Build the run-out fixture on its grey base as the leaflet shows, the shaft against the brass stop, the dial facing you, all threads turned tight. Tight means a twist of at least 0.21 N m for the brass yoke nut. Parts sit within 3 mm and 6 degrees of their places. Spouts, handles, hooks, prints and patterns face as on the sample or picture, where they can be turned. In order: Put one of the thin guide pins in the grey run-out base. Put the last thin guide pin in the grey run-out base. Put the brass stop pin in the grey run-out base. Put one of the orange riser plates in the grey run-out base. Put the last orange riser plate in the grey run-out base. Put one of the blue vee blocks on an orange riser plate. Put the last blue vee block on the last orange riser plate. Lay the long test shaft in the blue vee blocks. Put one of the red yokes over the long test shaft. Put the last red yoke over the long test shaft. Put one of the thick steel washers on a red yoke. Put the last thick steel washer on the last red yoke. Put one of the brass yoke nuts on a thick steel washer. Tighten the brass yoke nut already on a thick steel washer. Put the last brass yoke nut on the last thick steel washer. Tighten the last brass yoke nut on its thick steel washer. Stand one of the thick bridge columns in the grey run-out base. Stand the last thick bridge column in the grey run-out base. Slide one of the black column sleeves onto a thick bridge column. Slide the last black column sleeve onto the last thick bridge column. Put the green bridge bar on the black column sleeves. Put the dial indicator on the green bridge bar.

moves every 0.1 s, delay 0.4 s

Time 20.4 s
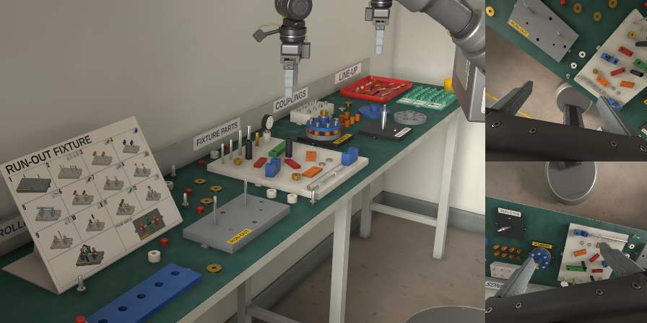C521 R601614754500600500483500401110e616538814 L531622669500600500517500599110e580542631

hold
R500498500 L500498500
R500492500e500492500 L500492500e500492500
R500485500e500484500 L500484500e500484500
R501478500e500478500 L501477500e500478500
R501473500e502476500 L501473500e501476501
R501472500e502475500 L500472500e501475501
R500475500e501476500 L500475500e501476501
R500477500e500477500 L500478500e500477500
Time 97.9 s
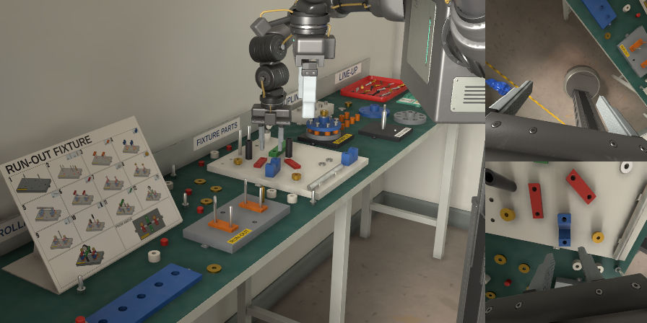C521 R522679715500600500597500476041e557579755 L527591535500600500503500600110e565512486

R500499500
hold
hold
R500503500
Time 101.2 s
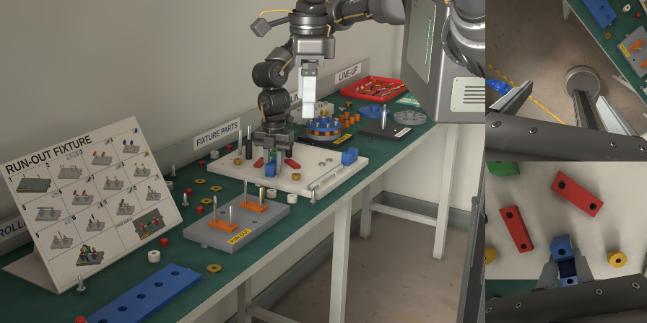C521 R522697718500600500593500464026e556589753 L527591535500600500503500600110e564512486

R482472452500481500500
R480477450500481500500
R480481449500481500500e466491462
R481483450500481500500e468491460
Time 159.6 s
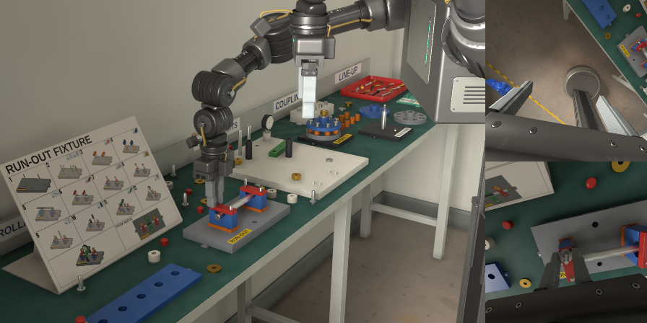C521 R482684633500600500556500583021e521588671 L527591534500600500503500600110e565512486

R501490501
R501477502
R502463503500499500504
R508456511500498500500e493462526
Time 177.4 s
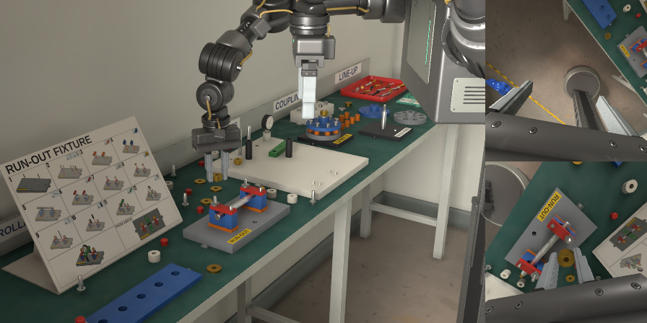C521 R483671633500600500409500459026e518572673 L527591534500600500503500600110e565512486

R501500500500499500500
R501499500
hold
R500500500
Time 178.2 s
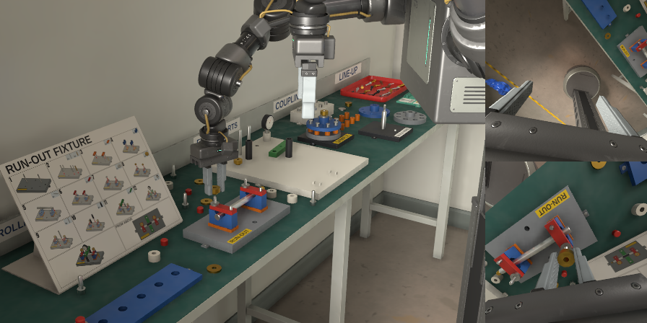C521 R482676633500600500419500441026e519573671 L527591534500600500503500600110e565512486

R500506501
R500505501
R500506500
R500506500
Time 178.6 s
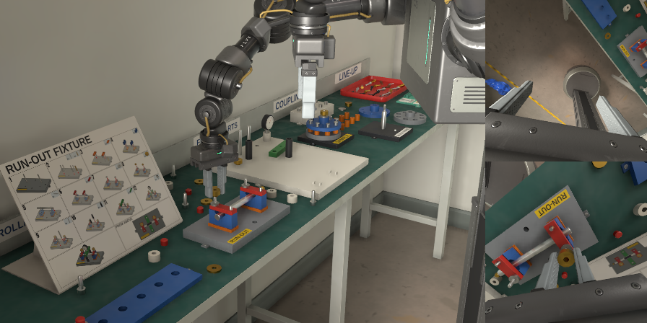C521 R482678633500600500419500441026e519575670 L527591534500600500503500600110e565512486

R501506500
hold
hold
hold
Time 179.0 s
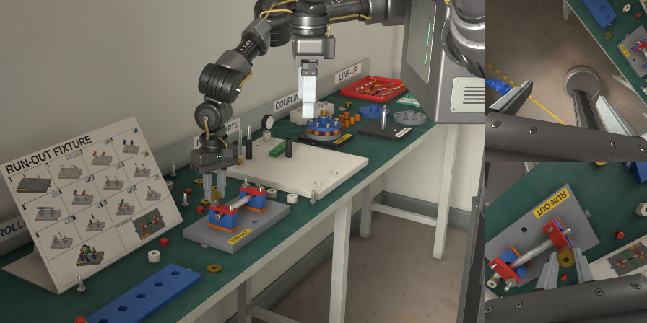C521 R482681633500600500419500441026e519577669 L527591534500600500503500600110e565512486

R500500500500522500504
R500500500500544500500
R500500500499556500500
R500500500499556500500
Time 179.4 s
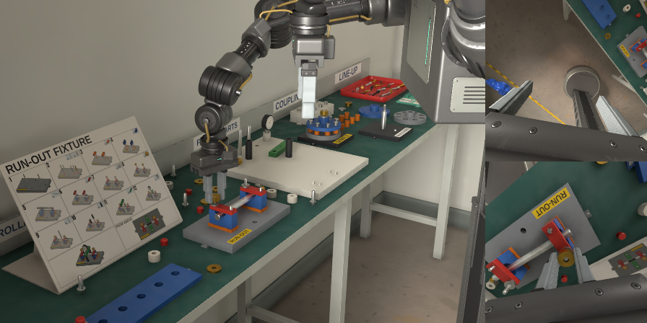C521 R482681633500600500419500441026e519578669 L527591534500600500503500600110e565512486

R501500500500556500500
R501500500500556500500
R501500500500556500500
R501500500500555500500
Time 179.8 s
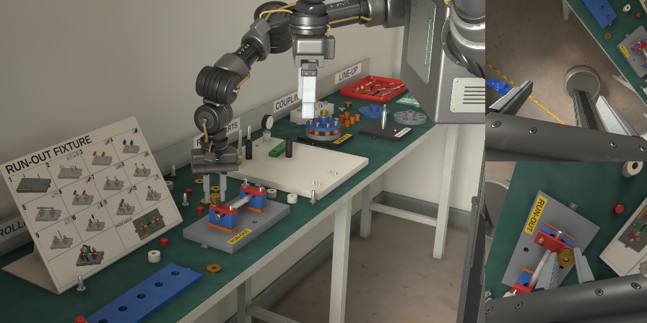C521 R482681633500600500400500505027e520582671 L527591534500600500503500600110e565512486

R501500500500556500500
R501500500500556500500
R501500500499556500500
R501500500499556500500
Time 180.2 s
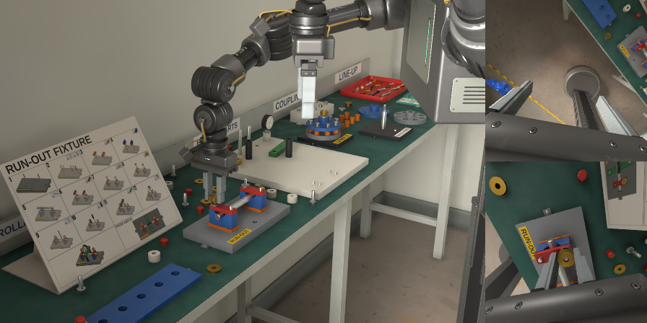C521 R482681633500600500433500574027e521587672 L527591534500600500503500600110e565512486

R501500500500557500500
R501500500500557500500e502505500
R501500500500556500500e501502500
R501500500500555500500e500499500
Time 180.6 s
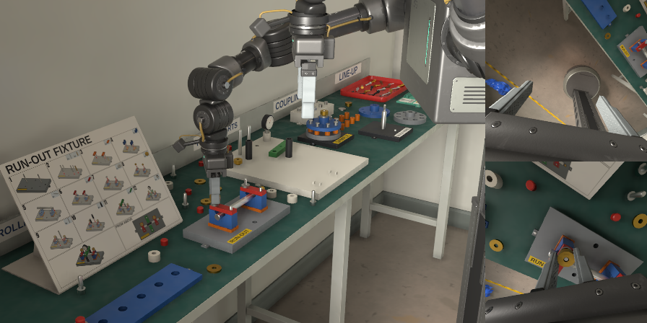C521 R482681633500600500505500600026e522592673 L527591534500600500503500600110e565512486

R501500500500556500500e500499500
R501500500499556500500
R501500500499556500500e499501500
R501500500500556500500e499497499
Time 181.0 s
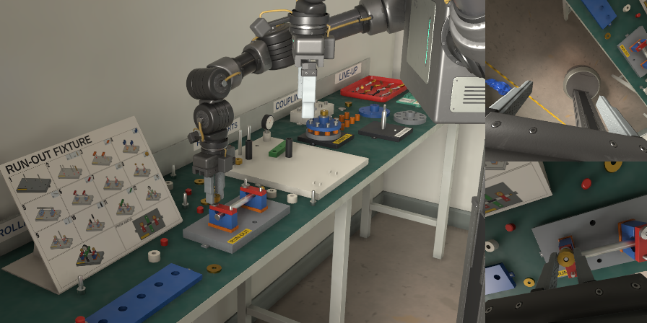C521 R482681633500600500575500566026e522593673 L527591534500600500503500600110e565512486

R501500500500556500500
R501500500500556500500e500500500
R501500500499556500500
R501500500499556500500e499499500
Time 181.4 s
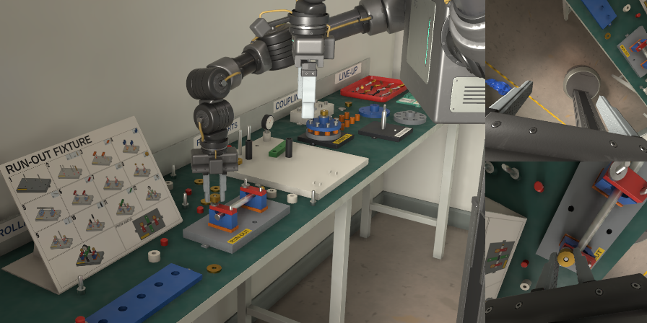C521 R482681633500600500600500494026e522593673 L527591534500600500503500600110e565512486

R501500500500556499500e500496498
R500499500500556499500
R500499500500556500500e500501500
R500499500500552500500
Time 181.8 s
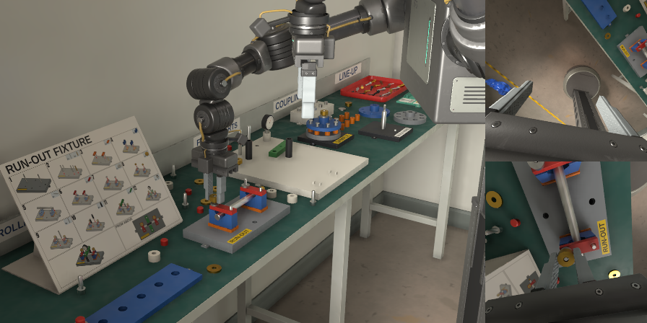C521 R482681633499600500566500425026e522594674 L527591534500600500503500600110e565512486

R500499500500534500500
R500499500500514500500
hold
hold
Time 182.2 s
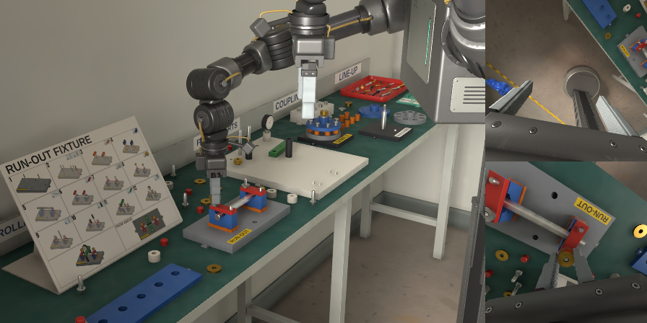C521 R482682633500600500495500400026e522594673 L527591534500600500503500600110e565512486

R500499500500496500510
R500499500500490500509
R500499500500473500500
R501500500500456500500
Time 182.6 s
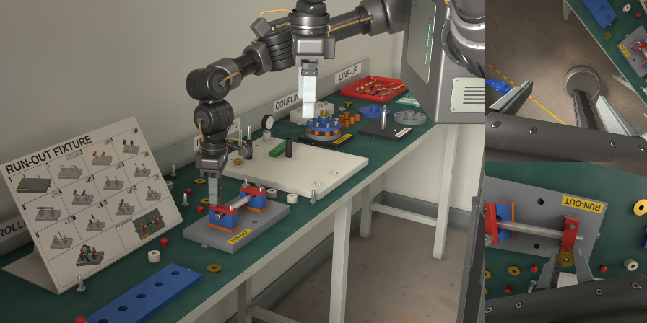C521 R482682633500600500483500401026e523594673 L527591534500600500503500600110e565512486

R500500500500447500500
R500500501500446500500e497488501
R500500500500445500500
R500500501500445500500
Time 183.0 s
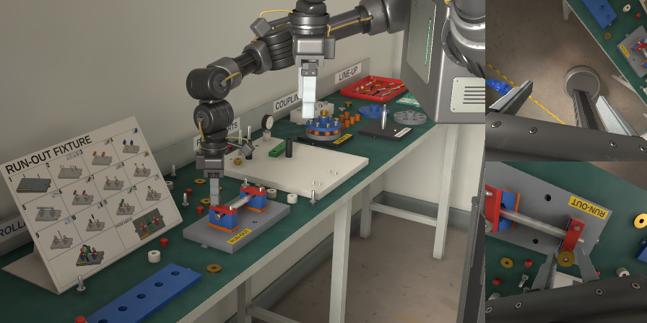C521 R482681633500600500518500402035e522593673 L527591534500600500503500600110e565512486

R501500500500445500500
R500499500500445500500
R500500499500446500500e497486495
R500500500500445500500
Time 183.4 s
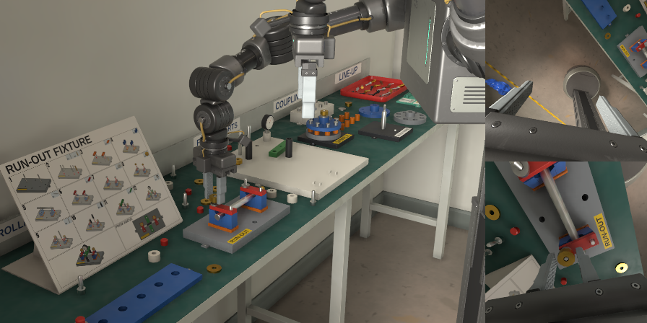C521 R482682633500600500581500441035e521589673 L527591534500600500503500600110e565512486

R501500500500444500500
R500499500500445500500
R500499500500445500500
R500500500500445500500
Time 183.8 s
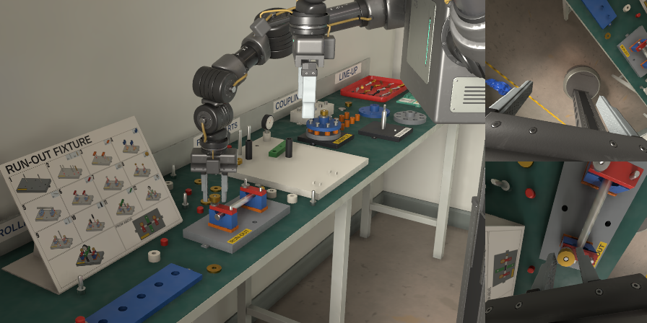C521 R482682633500600500599500515035e520583671 L527591534500600500503500600110e565512486

R500500500500445500500e500493497
R500500500500445500500e500497498
R500500500500445500500e501499500
R500499500500445500500e501499501
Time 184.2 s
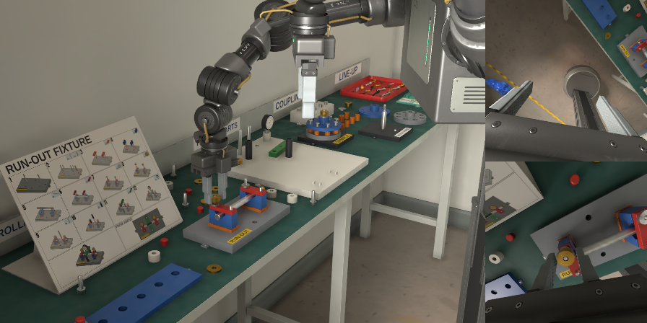C521 R482681633500600500560500580035e519579670 L527591534500600500503500600110e565512486

R500500500500445500500e501501501
R500500500500445500500e501500501
R500500500500445500500e501499501
R500500500500445500500e501499501
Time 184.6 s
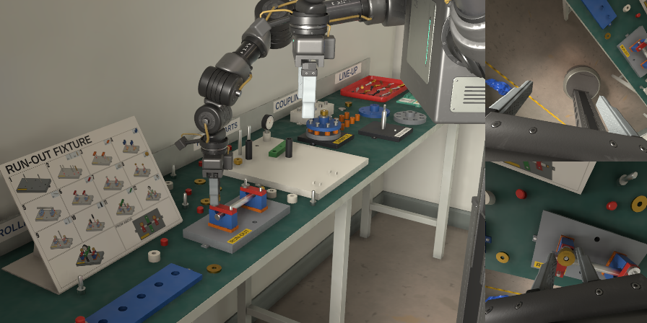C521 R482681633500600500487500599035e519578669 L527591534500600500503500600110e565512486

R500499500499445500500e500499503
R500500501500449500488e500499501
R500500501500468500500
R500500500500492500500
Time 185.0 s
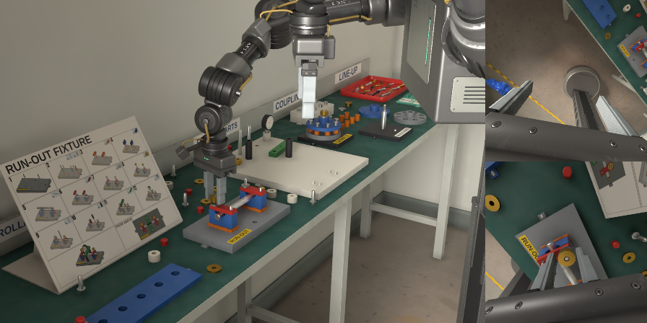C521 R482681633500600500421500562035e519578669 L527591534500600500503500600110e565512486

R500499499500521500500
R501499499500543500500
R500499500500554500495
R500499500500555500500
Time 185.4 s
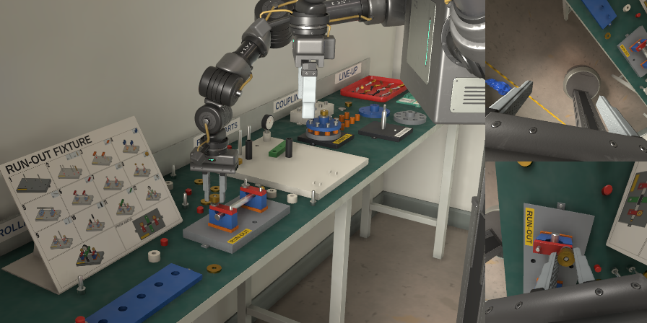C521 R482682633500600500402500520026e519577669 L527591534500600500503500600110e565512486

R500499500500556500500
R500499500500556500500
R500499500500556500500
R500499500500556500500
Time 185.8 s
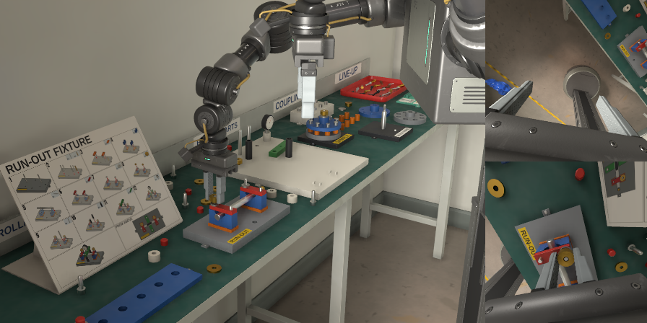C521 R482682633500600500435500576026e520582671 L527591534500600500503500600110e565512486

R500499500500556500500
R500499500500556501500
R500499500500556501500
R500499500500555500500
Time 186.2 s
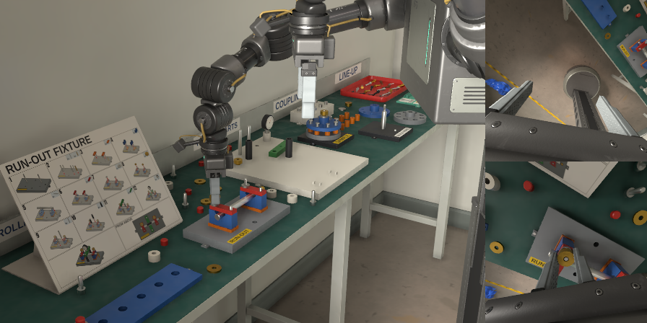C521 R482682633500600500508500600026e521588672 L527591534500600500503500600110e565512486

R500499500499555500500
R500499500500555500500e502504501
R501499500500556500500e500499501
R501499500500557500500
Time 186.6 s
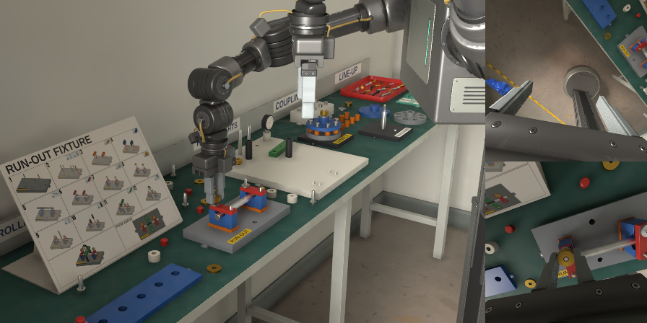C521 R482682633500600500576500565026e522592672 L527591534500600500503500600110e565512486

R501499500500556500500e500499501
R501499500500556500500
R501499500500555500500e500499500
R501499500500556500500e500498501
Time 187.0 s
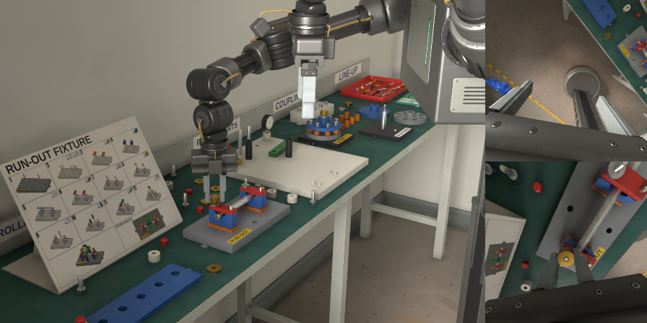C521 R482682633500600500600500492026e522594673 L527591534500600500503500600110e565512486

R501499500500555500500
R501499500500556500500e500499501
R501499500500556500500e499497500
R501499500500556500500
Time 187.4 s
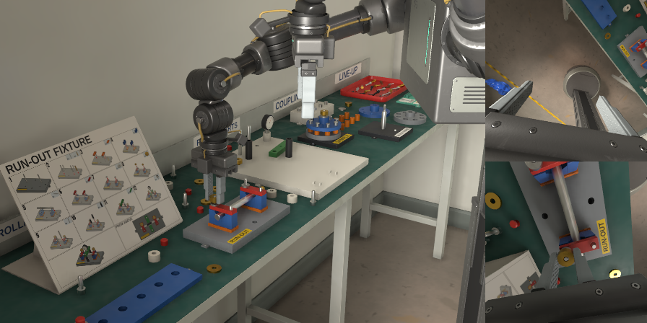C521 R482682633500600500565500424026e522593673 L527591534500600500503500600110e565512486

R501499500500556500500
R501499500500552500500
R501499500500534500500
R501499500500514500500
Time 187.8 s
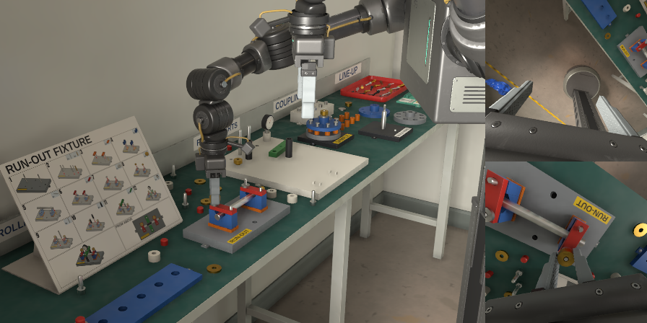C521 R482682633500600500492500400026e522594673 L527591534500600500503500600110e565512486

hold
hold
R501499500500496500510
R501499500500490500509
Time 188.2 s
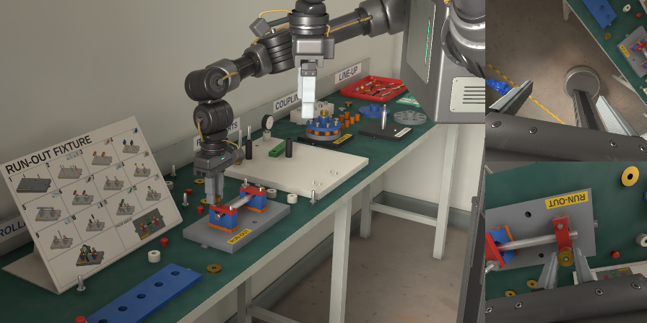C521 R482682633500600500446500416026e523596672 L527591534500600500503500600110e565512486

R501498500500472500500e497492501
R501498500500453500500
R500499501500442500500
R500501500500440500500
R499500500500440500500
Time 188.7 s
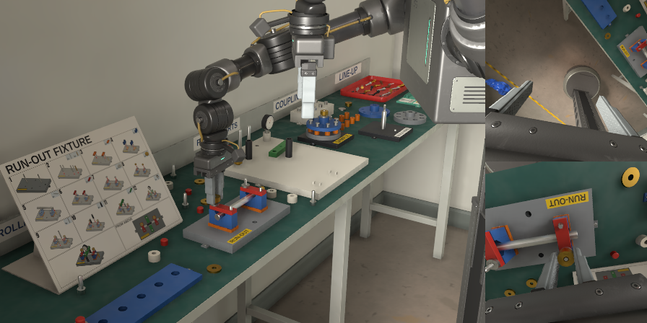C521 R482682633500600500454500411035e523595673 L527591534500600500503500600110e565512486

R500500500500440500500e496486498
R500499500500441500500
R501500500500441500500
R500500500500441500500
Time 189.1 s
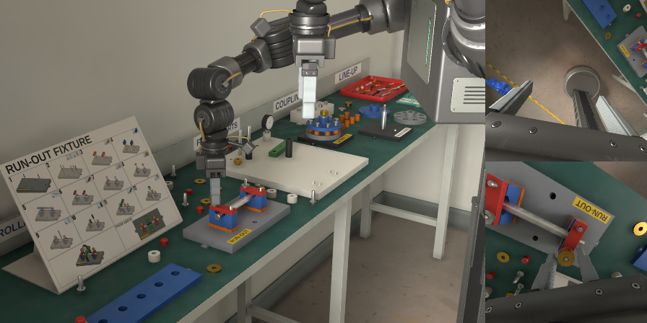C521 R482682633500600500531500405035e522591673 L527591534500600500503500600110e565512486

R500499500500440500500
R500499500500441500500
R500500500500441500500
R500500500500441500500e499484495
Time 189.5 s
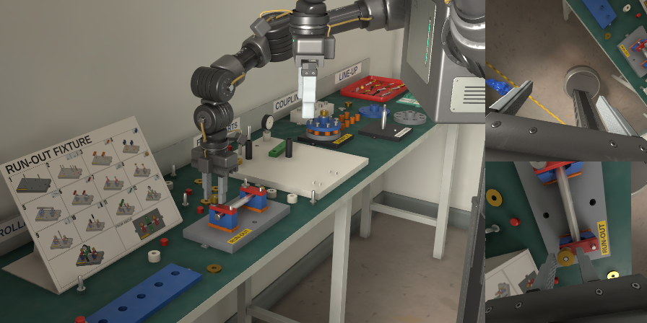C521 R482682633500600500591500459035e520586672 L527591534500600500503500600110e565512486

R500499500500440500500
R500499500500440500500e499489495
R500500500500440500500e500497498
R500500501500440500500e500500500
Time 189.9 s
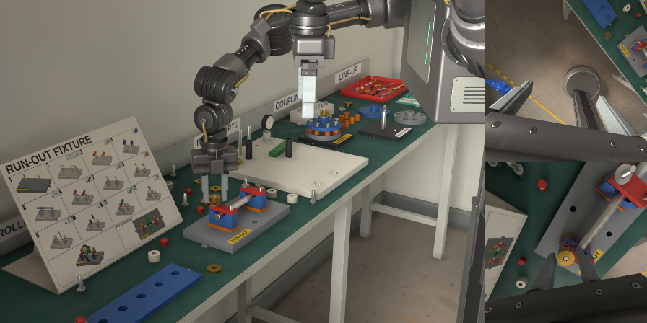C521 R482682633500600500592500540035e520581670 L527591534500600500503500600110e565512486

R500500500500441500500e501499500
R500500500500441500500e501500501
R500500500499442500500e500502503
R500500500499441500500e500499502
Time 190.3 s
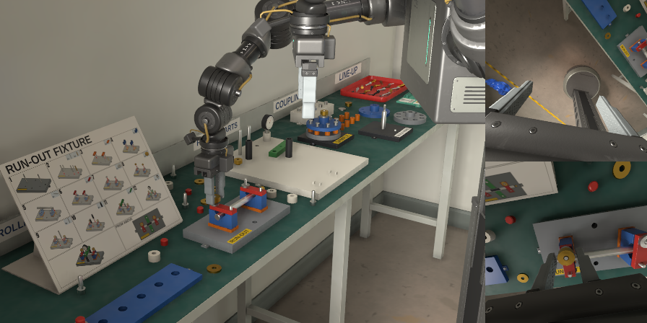C521 R482681633500600500531500595035e519578669 L527591534500600500503500600110e565512486

R500500500500440500500e501499500
R500500500500440501500e499498499
R500500500500441500500e501499500
R500499501500441500500e500500501
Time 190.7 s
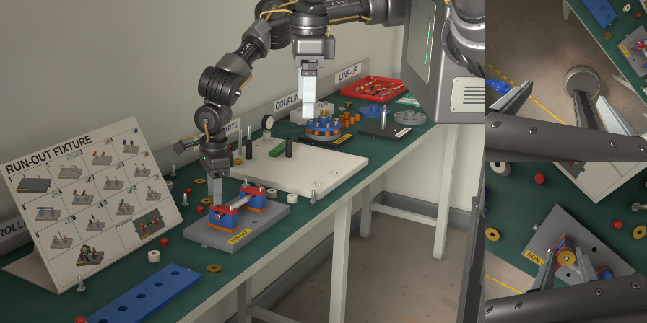C521 R482681633500600500451500587035e519578669 L527591534500600500503500600110e565512486

R501500500500444500488e500504502
R500500500500464500500
R500500500500491500500
R501500500500521500500
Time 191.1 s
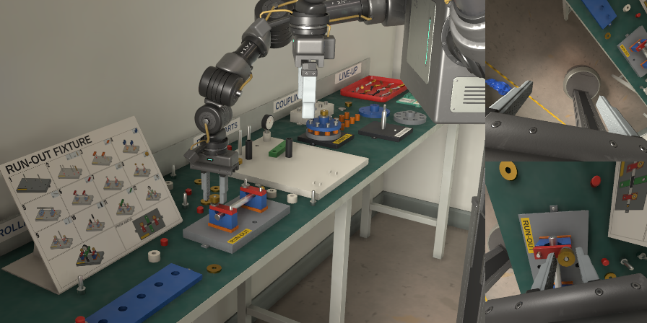C521 R482681633500600500402500522035e519578669 L527591534500600500503500600110e564512486

R501500500500543500500
R501500500500554500495
R501500500500556500500
R501500500500556500500
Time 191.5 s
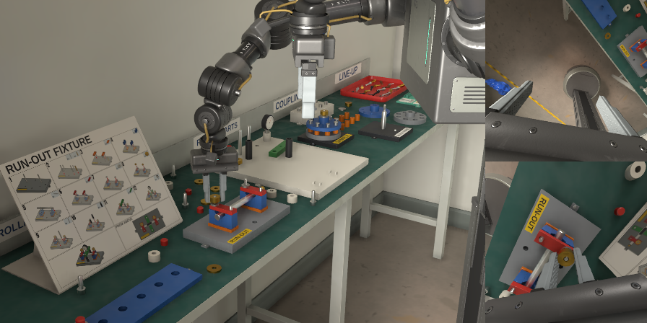C521 R482681633500600500401500485026e519579670 L527591534500600500503500600110e565512486

R501500500500557500500
R501500500500556500500
R501500500500556500500
R501500500500556500500
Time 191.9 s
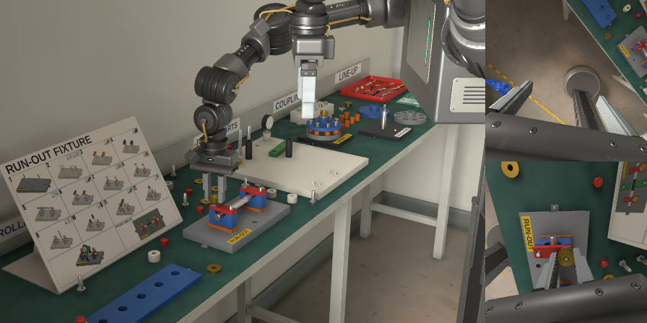C521 R482681633500600500417500556026e520584671 L526591534500600500503500600110e565512486

R501500500500556500500
R501500500500556500500
R501499500500556500500
R501499500500556500500
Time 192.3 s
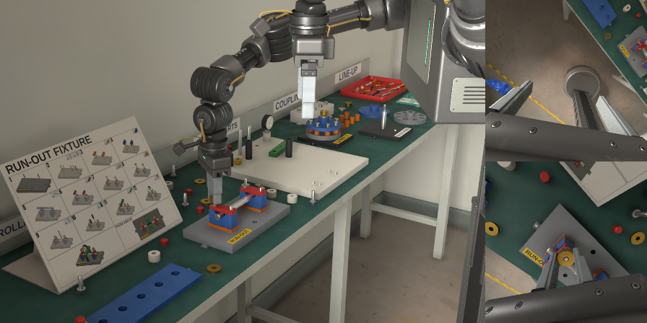C521 R482681633500600500481500598026e521589672 L527591534500600500503500600110e565512486

R501499500500557500500e502504501
R501499500499556500500e499500501
R501499500500556500500e500499501
R501499500500556500500e500499501
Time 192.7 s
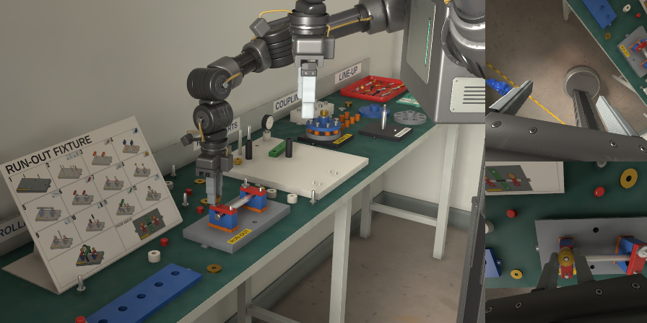C521 R482682633500600500556500583026e522593673 L526591534500600500503500600110e565512486

R501499500500556500500e500499501
R501499500500556500500e500499501
R501499500500556500500e500499501
R501499500500556500500e500499501
